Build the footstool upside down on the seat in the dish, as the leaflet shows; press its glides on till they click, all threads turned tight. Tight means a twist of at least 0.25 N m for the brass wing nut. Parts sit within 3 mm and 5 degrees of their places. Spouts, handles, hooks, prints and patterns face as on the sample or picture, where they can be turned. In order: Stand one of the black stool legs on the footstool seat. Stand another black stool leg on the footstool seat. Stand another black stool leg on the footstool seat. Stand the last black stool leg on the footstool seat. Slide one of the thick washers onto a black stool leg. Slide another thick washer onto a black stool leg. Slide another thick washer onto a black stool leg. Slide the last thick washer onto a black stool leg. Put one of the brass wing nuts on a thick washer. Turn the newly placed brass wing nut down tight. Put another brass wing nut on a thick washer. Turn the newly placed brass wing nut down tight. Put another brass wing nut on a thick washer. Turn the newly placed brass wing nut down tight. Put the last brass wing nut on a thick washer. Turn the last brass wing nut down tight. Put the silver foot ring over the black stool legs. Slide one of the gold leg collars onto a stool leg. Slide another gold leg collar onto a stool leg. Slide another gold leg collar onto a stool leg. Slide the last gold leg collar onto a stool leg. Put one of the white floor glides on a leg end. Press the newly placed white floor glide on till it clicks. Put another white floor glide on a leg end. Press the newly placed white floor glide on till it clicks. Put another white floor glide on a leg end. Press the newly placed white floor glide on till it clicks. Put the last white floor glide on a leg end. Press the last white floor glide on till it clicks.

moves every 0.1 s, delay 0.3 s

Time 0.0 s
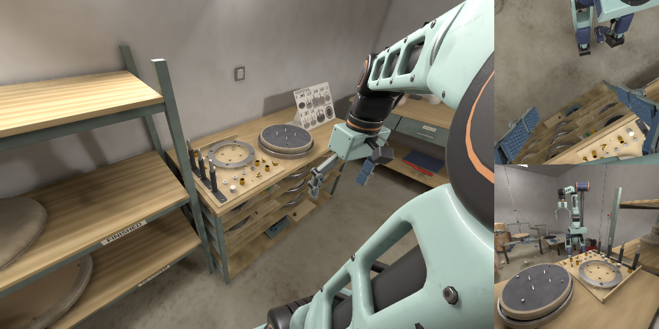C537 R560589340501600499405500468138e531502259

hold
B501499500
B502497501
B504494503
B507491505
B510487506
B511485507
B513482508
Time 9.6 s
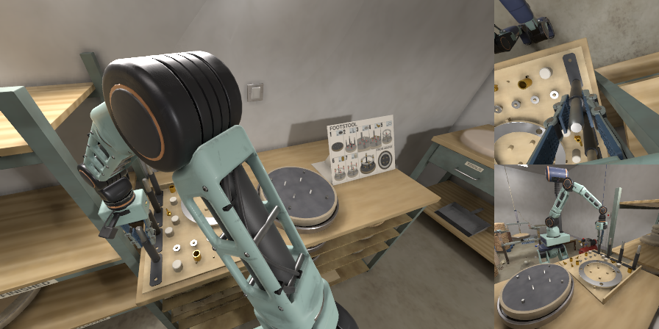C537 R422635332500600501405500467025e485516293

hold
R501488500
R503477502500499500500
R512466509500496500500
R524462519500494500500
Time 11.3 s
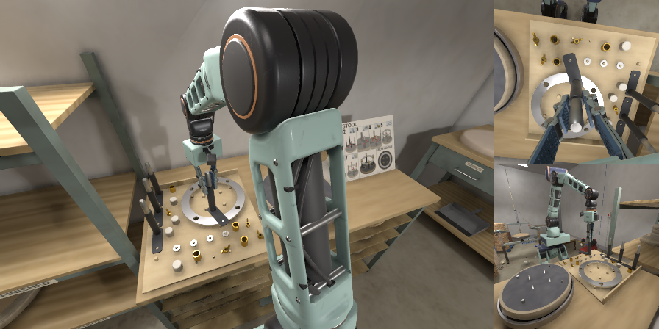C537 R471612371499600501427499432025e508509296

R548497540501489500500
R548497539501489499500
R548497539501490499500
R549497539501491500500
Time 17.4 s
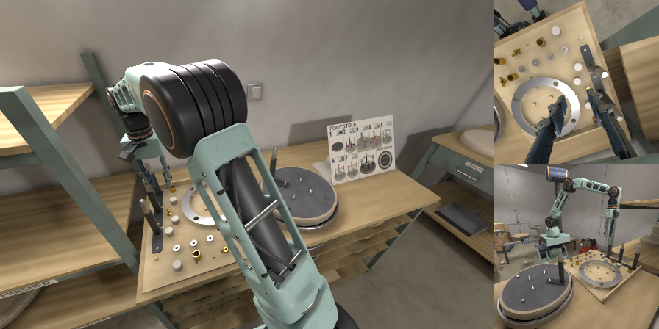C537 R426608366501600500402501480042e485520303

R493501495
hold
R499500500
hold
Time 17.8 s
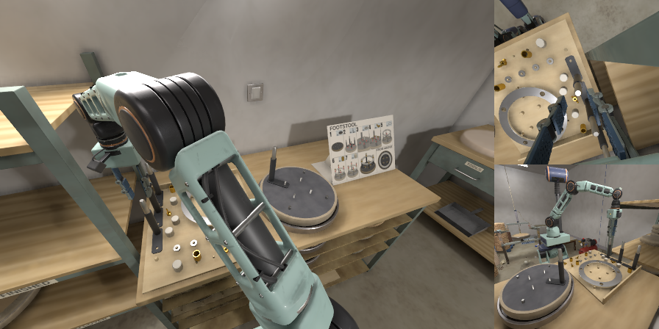C537 R414609358500600500402500480042e479522301

R500500500
R501504501
R502513502
R501524502501501499500
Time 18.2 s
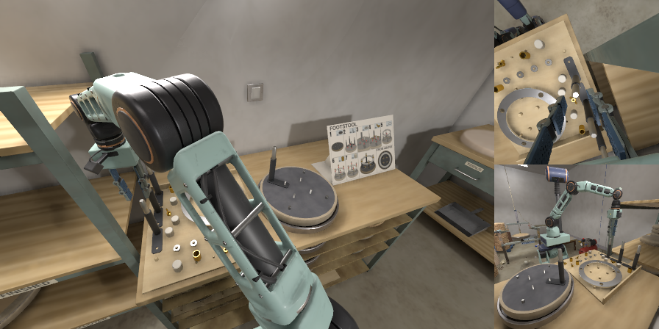C537 R413609358500600500402500480042e479523301

R500533501e491506501
R500538500e490508502
R500535500
R501529501
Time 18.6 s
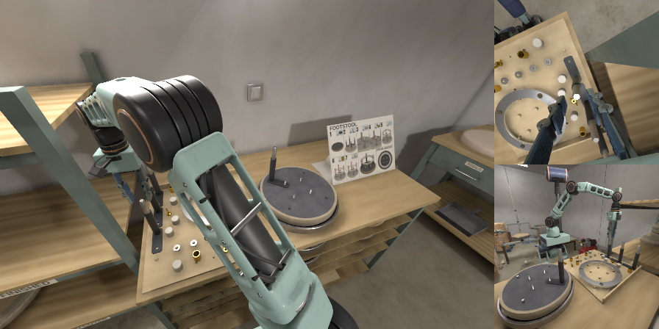C537 R413615358501600500402501481042e478523302

R500522500
R500516500
R500511500
R500506500
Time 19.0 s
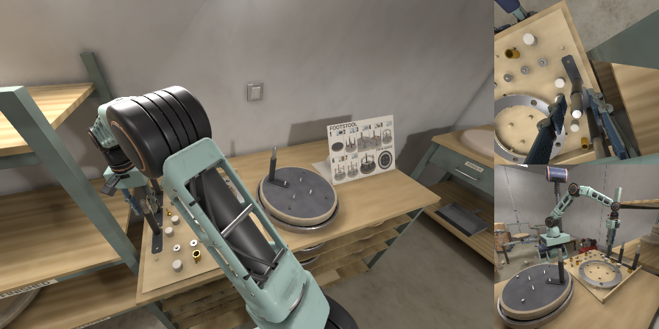C537 R414630358501600501402501481042e474527303

hold
R500500500
R500500500500500500460
R500500500500500500460
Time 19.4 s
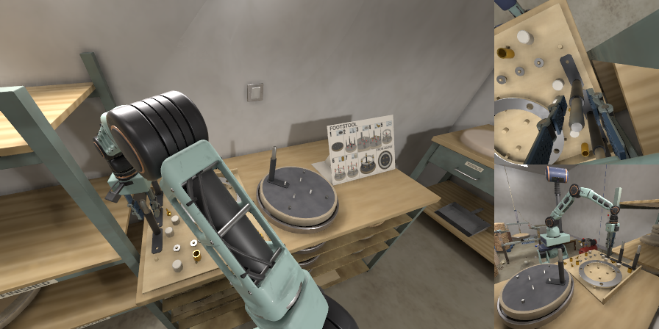C537 R413635358501600501402501481042e473528304

R500500500500500500460
hold
hold
hold
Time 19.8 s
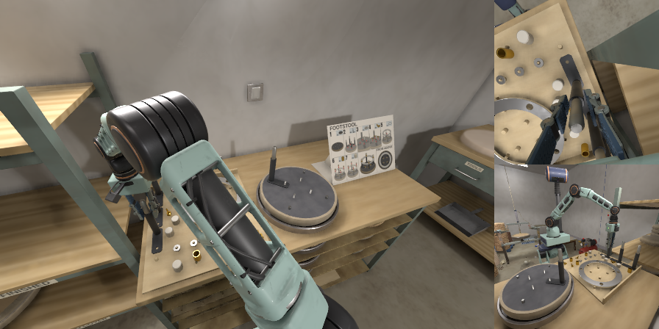C537 R413635358501600501402501481027e473528304

hold
hold
R501488500500499500500
R503476501500497500500
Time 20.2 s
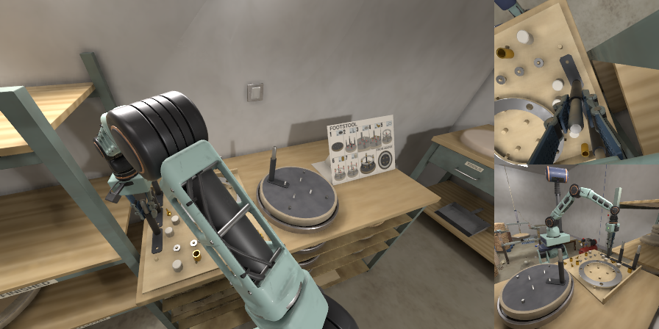C537 R413635358501600501402501481025e473528304

R513465502500491500500
R526461504500484500500
R541466506500478500500
R553474508500474500500
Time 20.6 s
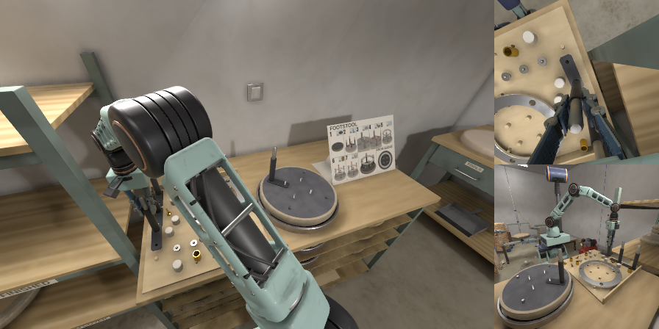C537 R414630358501600501402501479025e475527304

R559484508500472500500
R560490507500470499500
R561494507500467499500
R560496506500467499500
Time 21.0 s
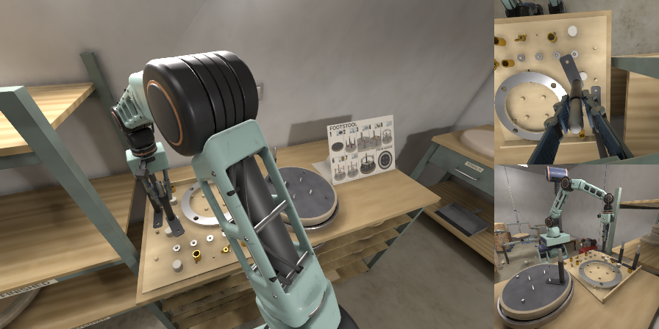C537 R434616361500600501416500446025e489517300

R559497506500467499500
R558496505500466499500
R557495506500466499500
R557495507500466499500
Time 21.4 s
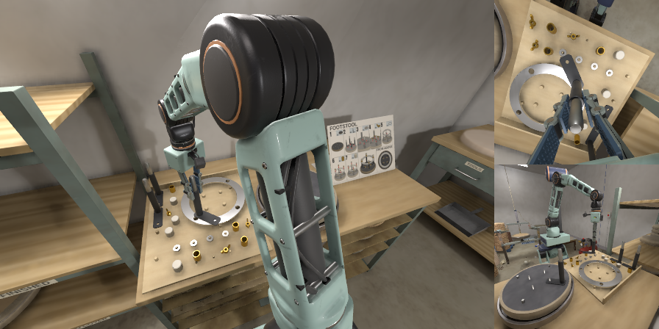C537 R460614364499600501451501413025e504509296

R557496508500466499500
R557497508500467499500
R560496508500466499500
R560496508501467499500
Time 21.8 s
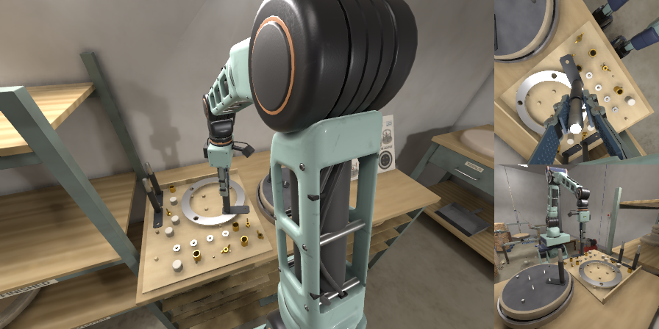C537 R485612367498600501500501400025e514506291

R560497509501468499500
R560497509500470499500
R558498509500473499500
R552499508501477499500
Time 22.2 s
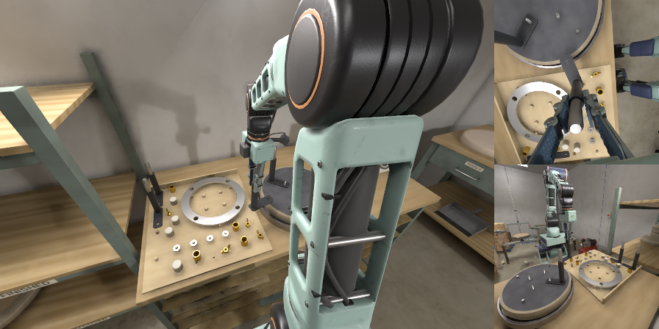C537 R511611370498600501547501412025e521505290

R543499506501482499500
R534500505500488499500
R522501504500492499500
R512501502
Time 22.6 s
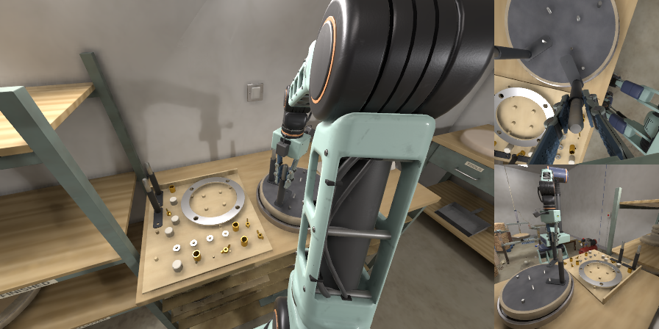C537 R535610374498600500576501436025e526506293

R505500500501498499500
hold
R500499500
hold
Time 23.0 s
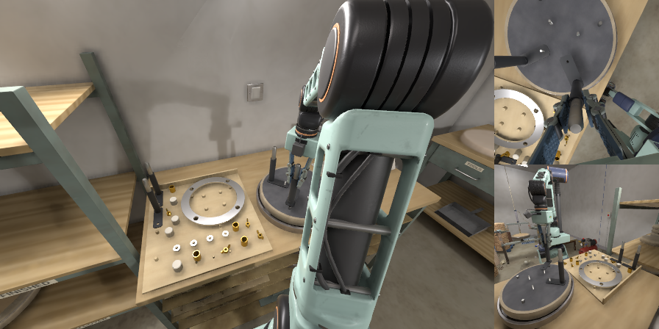C537 R543611375499600499582501443025e529507295

hold
R499501500499500501500
R498504499
R499505500
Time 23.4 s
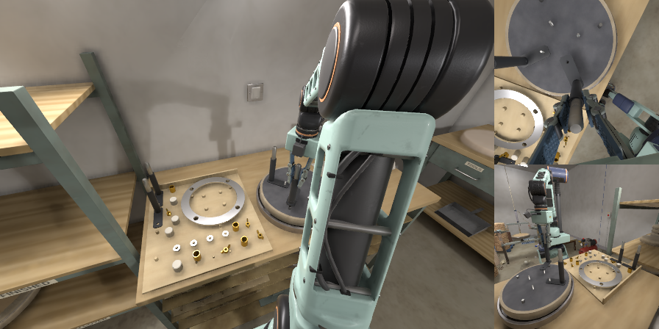C537 R544611375500600500583501444025e529507295

R500504500
R500505500
R500505500
R500505500
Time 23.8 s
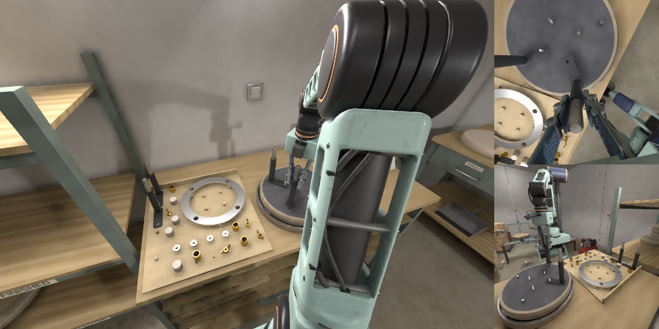C537 R543613375499600499583501444025e529507296

R500505500
R500507500
R500509499
R500508500
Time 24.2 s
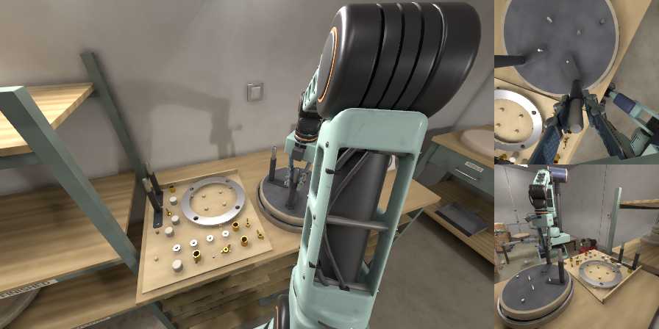C537 R544615375499600499583501444025e529508297

R500506500
R500503500
R500502500
R500501500
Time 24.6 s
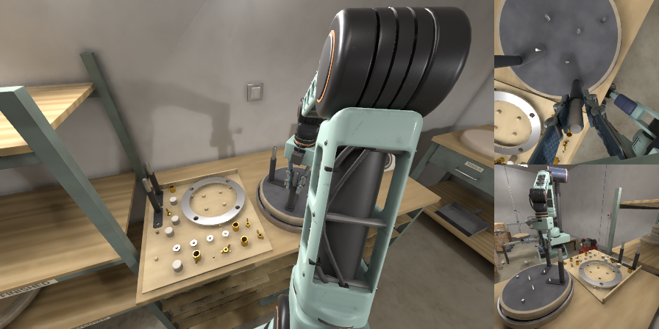C537 R544619375499600499583501444025e529508299

hold
hold
R500501500500501500517
hold
R500501500500500500500
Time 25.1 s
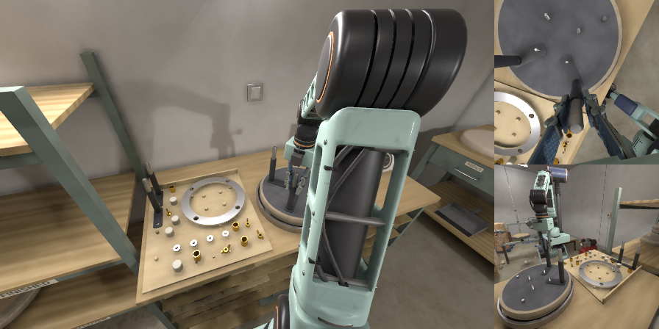C537 R544620375499600499583501444025e530508299

hold
R500494500
R500483500
R498471496
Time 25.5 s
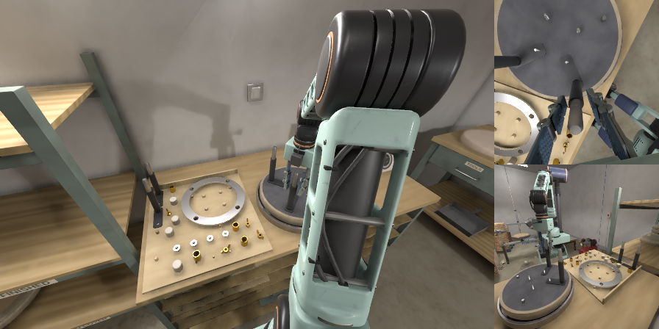C537 R544621375499600499582501443042e530509300

R494462490
R482461483500502500500
R466465476499505500500
R452473476499511501500
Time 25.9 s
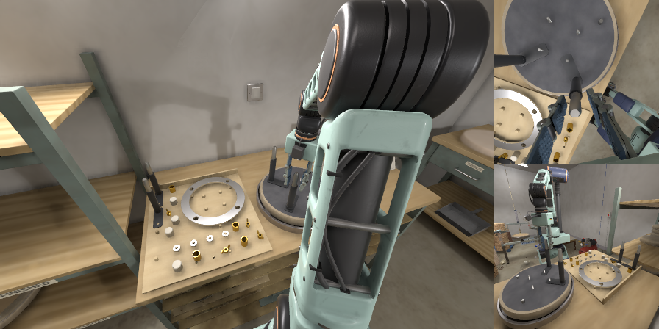C537 R543612374499600499583501444042e529507296

R444481482499518501500
R439487489498524501500
R438491494498527501500
R437494499498530502500
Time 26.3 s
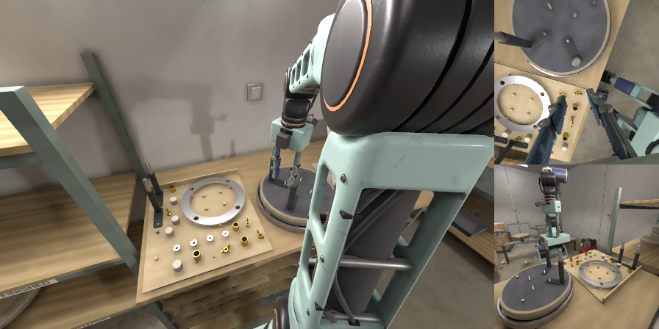C537 R527598365498600500575501434042e525503282

R435497502499533502500
R436499506499534502500
R438501507499534503500
R439503509500535503500
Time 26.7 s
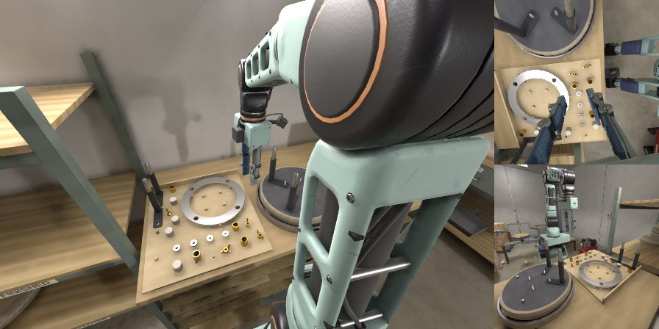C537 R499594363497600499541500409042e522503280

R439504510500535502500
R440505511500535502500
R441507513501535502500
R440508514501535502500
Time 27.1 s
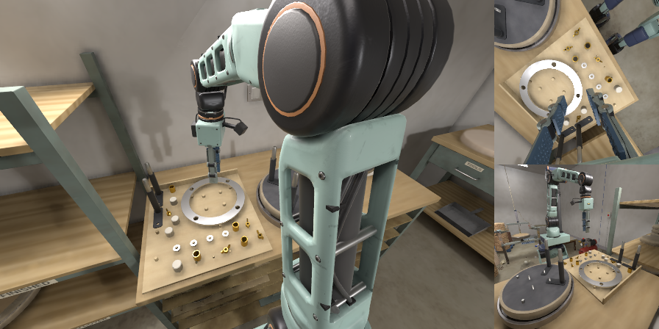C537 R472595366495600501491500400042e516505288

R439510515501534503500
R440512516501532502500
R440513517501531502500
R441514517502529502500
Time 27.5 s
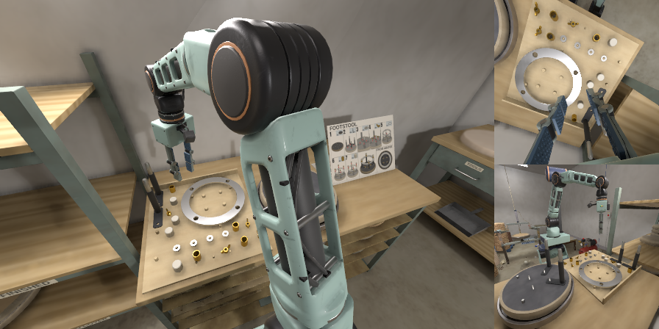C537 R449597371495600504448501415042e505510299

R446515516502525501500
R454514514501519501500
R462513513501514501500
R473510510501509501500
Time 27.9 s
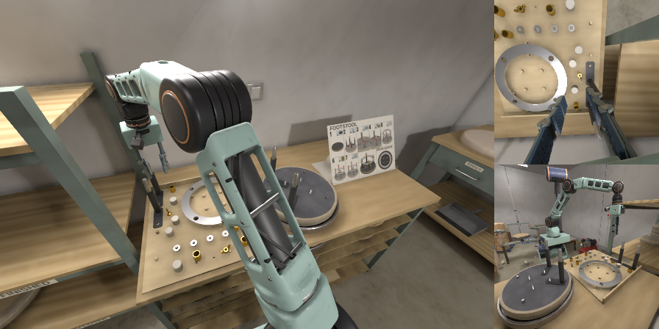C537 R420603379496600508413501450042e487522310

R483507506501504501500
R492504503
hold
hold
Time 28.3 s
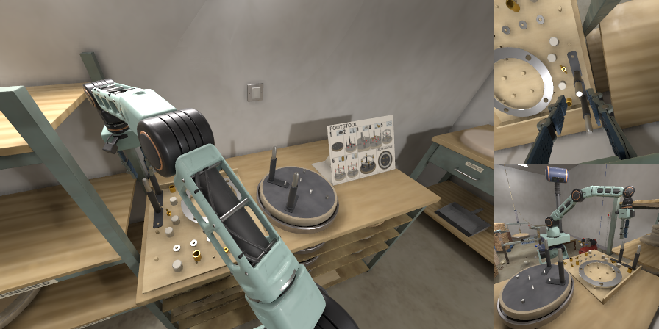C537 R406609383498600509405501467042e472538316

R500500501
hold
hold
R501509500
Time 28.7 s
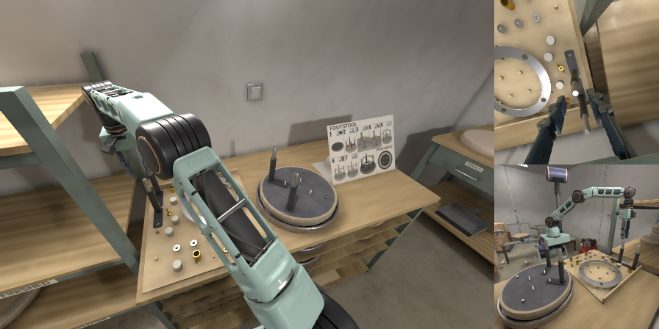C537 R404609384497599510405501468042e471540317

R501519501501500501500
R501530502
R501535501
R500537500
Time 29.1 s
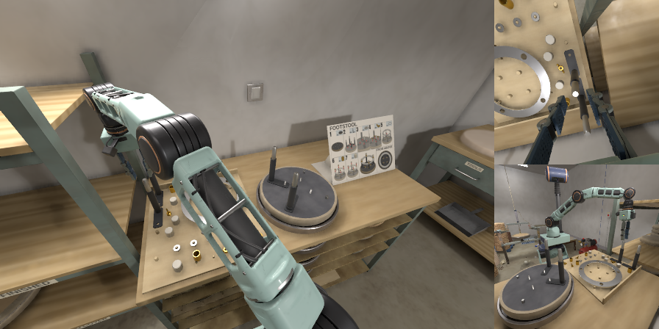C537 R404611384497599510405501467042e471540317

R500533500
R500525500
R501519500
R500513500
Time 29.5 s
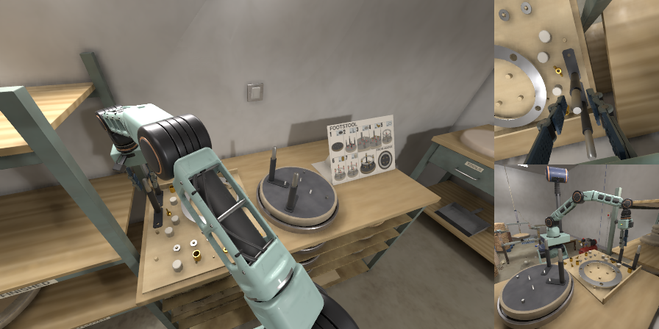C537 R405627384497599510405500467042e471541318

R500509500
hold
hold
R500500500500500500460
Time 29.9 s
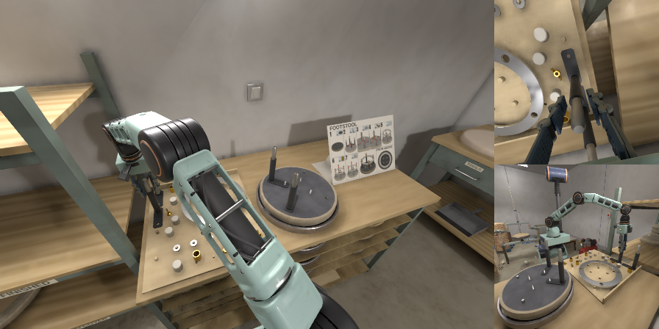C537 R405635384496599511405500467042e470543319

R500500500500500500460
R500500500500500500460
hold
hold
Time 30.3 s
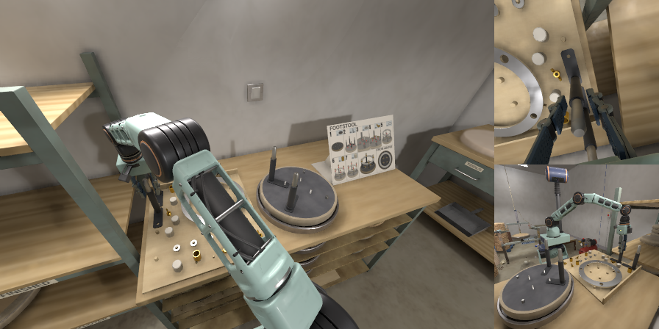C537 R405635384496599511405500467038e470543319

hold
hold
hold
R500488500
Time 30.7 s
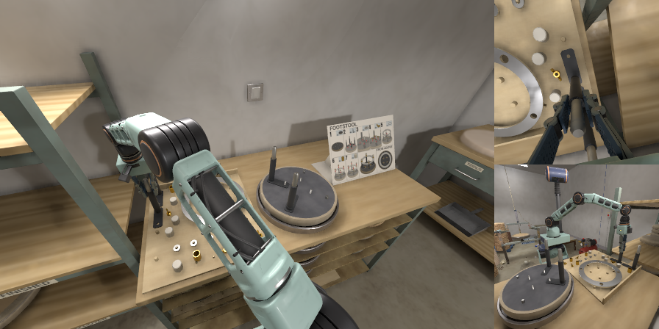C537 R405635384496599511405500467025e470543319

R503476500
R515466502
R530464504500502500500
R546471506500508500500
